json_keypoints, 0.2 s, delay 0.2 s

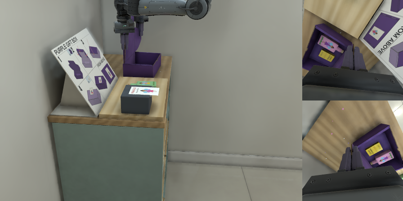R 578 -66 176, 0 0 -100, -97 23 0, 7. L 511 246 177, 0 0 -100, 79 61 0, 6. Base. Camera -179 1496 542, 36 -83 -42, -92 -40 1
{"right": {"points": [578.4, -66.0, 296.3, 591.2, -69.3, 176.3, 565.4, -63.1, 176.3]}, "left": {"points": [511.0, 245.5, 296.7, 521.5, 254.1, 176.8, 500.8, 238.0, 176.7]}, "base": [0.0, 0.0, 0.000]}

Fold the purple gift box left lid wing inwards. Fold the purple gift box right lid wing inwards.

{"right": {"points": [563.6, -59.2, 296.3, 572.2, -64.6, 176.3, 555.0, -54.2, 176.3]}, "left": {"points": [500.4, 233.5, 296.7, 506.1, 242.2, 176.7, 494.5, 225.3, 176.7]}, "base": [0.0, 0.1, 0.000]}
